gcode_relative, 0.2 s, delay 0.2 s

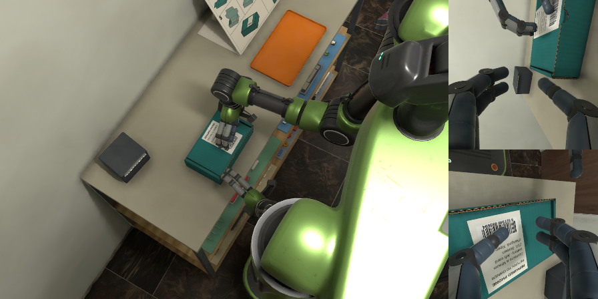R 442 -96 896, -18 59 -78, -2 79 61, 36, tips 0 -28 146, 12 25 147, -12 25 147. L 361 16 935, 95 -23 -23, -24 -1 -97, 39, tips 0 29 146, 12 -28 147, -12 -27 147. Base. Camera 83 360 2325, 23 -28 -93, -84 -54 -5

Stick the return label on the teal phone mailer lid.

T1 G91 G1 X0.4 Y0.2 Z-1.0 A0.0 B0.0 C0.0 S33.4
T2 G91 G1 X0.5 Y-0.2 Z-0.2 A0.0 B0.0 C0.0 S39.8
